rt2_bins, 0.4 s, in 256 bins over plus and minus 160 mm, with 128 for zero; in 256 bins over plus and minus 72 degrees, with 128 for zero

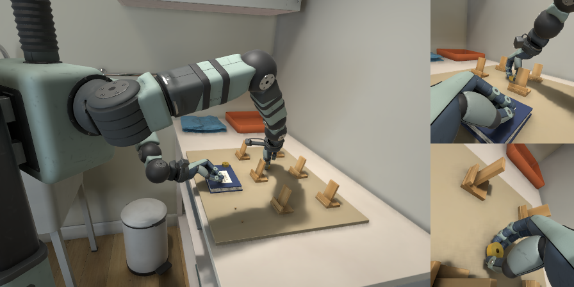R 622 -316 30, 0 0 -100, 94 33 0, 18, tips 13 24 104, 20 55 105, 5 55 105, -8 34 53. L 398 -243 57, 34 -82 -46, -94 -25 -24, 0, tips 11 -33 104, 18 -40 105, 3 -41 105, -10 -41 101. Base. Camera -233 -599 472, 79 48 -38, 53 -85 4

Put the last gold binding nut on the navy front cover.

0 119 138 144 128 128 143 244 128 127 128 128 128 128 128 128 128 128 128 126 128 128 128 128 128 128 255 128 128 128 128 128 128 128 128 128 128 128 128 128 128 128
